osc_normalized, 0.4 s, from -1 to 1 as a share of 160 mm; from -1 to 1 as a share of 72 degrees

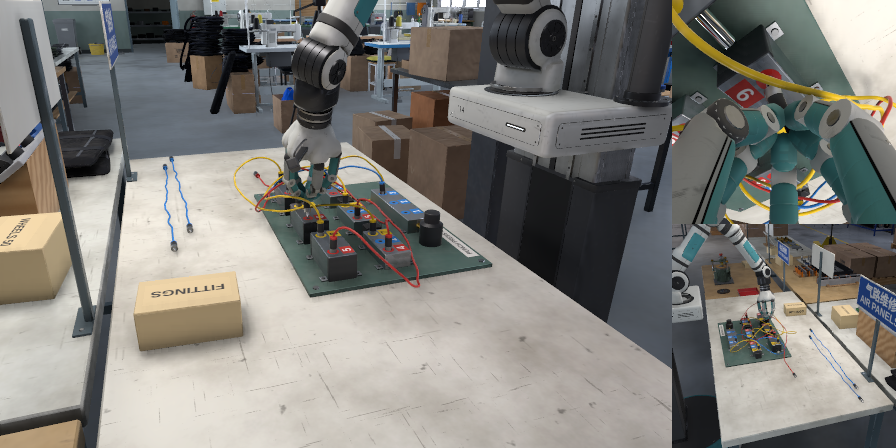R 526 9 108, 1 -31 -95, 2 -95 31, 6, tips 0 -11 147, 12 -4 147, 7 9 147, -6 9 146, -12 -4 148. Base. Camera 791 914 437, -31 -87 -39, -94 34 0

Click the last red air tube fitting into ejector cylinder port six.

[-0.019, -0.030, -0.034, 0.000, 0.000, 0.000, 1.00, 0.000, 0.000, 0.000, 0.000, 0.000, 0.000, -0.005, -0.006, 0.000, 0.000, 0.000, 0.000, 0.000, 0.000, 0.000, 0.000, 0.000, 0.000]
